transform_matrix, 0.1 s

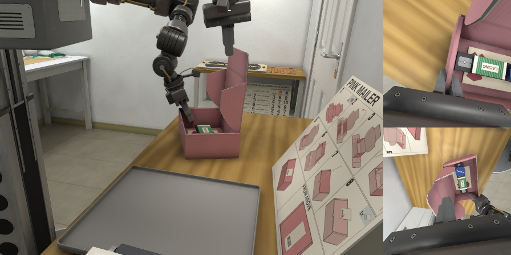R 560 -91 301, 17 23 -96, -98 0 -18, 0. L 470 116 43, 42 3 -91, 7 -100 0, 9. Base. Camera 430 -897 383, 4 94 -35, 100 -4 3
right matrix: 0.042 -0.984 0.172 0.560 -0.974 -0.002 0.226 -0.091 -0.222 -0.178 -0.959 0.301; gripper: 0.000
left matrix: 0.905 0.073 0.420 0.470 0.067 -0.997 0.031 0.116 0.421 0.000 -0.907 0.043; gripper: 0.009
base: 0.000 0.000 0.000

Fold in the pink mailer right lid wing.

right matrix: 0.058 -0.993 0.105 0.580 -0.979 -0.036 0.198 -0.050 -0.193 -0.115 -0.974 0.327
left matrix: 0.902 0.072 0.426 0.470 0.065 -0.997 0.032 0.116 0.427 -0.001 -0.904 0.043; gripper: 0.000
